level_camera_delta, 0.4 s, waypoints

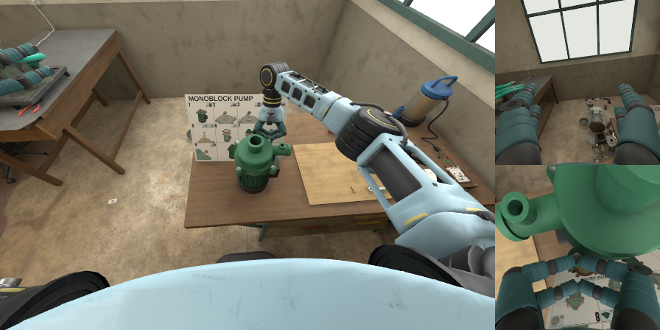R 83 483 423, 1 95 -30, -99 6 16, 3, tips 19 -10 109, 19 9 109, -19 7 109, -19 -7 109. L -456 148 320, -12 7 99, 98 14 11, 112, tips 19 66 131, 19 -66 131, -19 -66 131, -19 66 131. Base. Camera 675, 0 84 54, 100 0 0

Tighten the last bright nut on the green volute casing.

R511499495501567478497t500506497i500495496m500494495r500505496 L500500500i500500500m500500500 B500500500
